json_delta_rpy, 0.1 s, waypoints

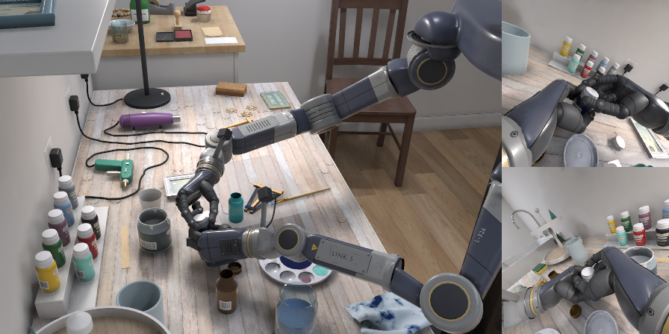R 643 -1 100, -24 88 -42, 94 32 12, 5, tips 28 37 121, 17 68 125, 7 46 63, -10 43 57, -22 41 51. L 653 -25 59, 33 -85 -42, -94 -34 -5, 0, tips 23 -38 120, 23 -56 123, 6 -51 121, -10 -44 55, -22 -41 51. Camera 693 847 768, -14 -84 -53, -99 16 2

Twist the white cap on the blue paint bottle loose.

{"right": {"position": {"x": 1.5, "y": -3.7, "z": -1.5}, "rotation": {"roll": -0.1, "pitch": 0.1, "yaw": -0.5}, "grip": 0.36, "thumb": {"thumb_x": -10.8, "thumb_y": -20.2, "thumb_z": 3.6}, "index": {"index_x": -3.2, "index_y": 21.0, "index_z": -0.1}, "middle": {"middle_x": -0.5, "middle_y": -1.8, "middle_z": 8.9}, "ring": {"ring_x": 0.0, "ring_y": -1.5, "ring_z": 6.8}, "little": {"little_x": 0.9, "little_y": -1.3, "little_z": 5.6}}, "left": {"position": {"x": 0.4, "y": 2.1, "z": 1.4}, "rotation": {"roll": -0.3, "pitch": 0.0, "yaw": 0.3}, "grip": 0.01, "thumb": {"thumb_x": 0.3, "thumb_y": -40.1, "thumb_z": -26.4}, "index": {"index_x": -4.4, "index_y": 21.4, "index_z": -10.3}, "middle": {"middle_x": -1.9, "middle_y": 13.3, "middle_z": -8.9}, "ring": {"ring_x": 0.1, "ring_y": 0.5, "ring_z": 0.3}, "little": {"little_x": 0.7, "little_y": 0.4, "little_z": 0.8}}}
